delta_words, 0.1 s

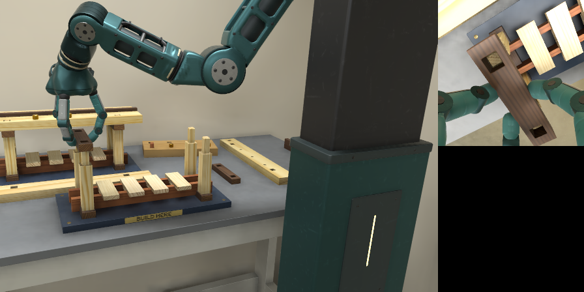R -291 248 857, 4 100 1, 82 -3 -57, 32, tips 0 -23 152, 25 14 153, -20 11 151. Base. Camera 425, 1 28 96, 100 -5 0

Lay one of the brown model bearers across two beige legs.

R down 6 close 15t501504498i485490493m507502498 B500500500
